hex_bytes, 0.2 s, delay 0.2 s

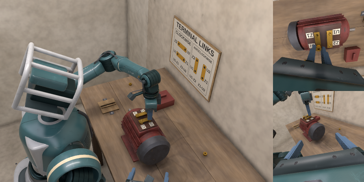R 51 845 533, 22 34 92, 98 -7 -20, 110. L 61 855 839, 0 100 0, -4 0 100, 19. Base. Camera 1074, 0 65 76, 100 0 0

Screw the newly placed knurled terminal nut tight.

8008008008008008000007FF7FE8078037FFB21BCE800800800
